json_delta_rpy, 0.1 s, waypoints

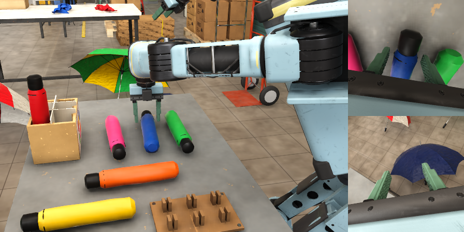R 665 -395 322, 73 -23 -64, -29 -96 2, 65. L 559 -18 32, -5 7 -100, -87 -49 1, 65. Base. Camera 80 968 548, 33 -85 -42, -93 -36 1

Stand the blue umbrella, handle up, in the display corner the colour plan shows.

{"right": {"position": {"x": -0.3, "y": -0.1, "z": 0.8}}, "left": {"position": {"x": 0.3, "y": -0.1, "z": -11.6}, "rotation": {"roll": 0.1, "pitch": -0.8, "yaw": 0.0}, "grip": 0.23}, "base": {"forward": 0.2, "left": 0.0, "turn_left": 0.0}}
